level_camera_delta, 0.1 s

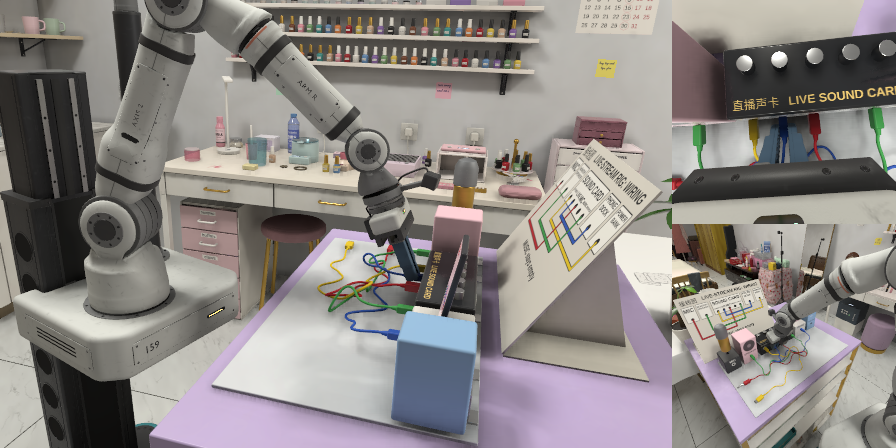R 143 357 800, 39 91 -12, -29 0 -96, 11. Camera 412, 1 32 95, 100 -3 0

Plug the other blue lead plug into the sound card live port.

R500500500500500500515
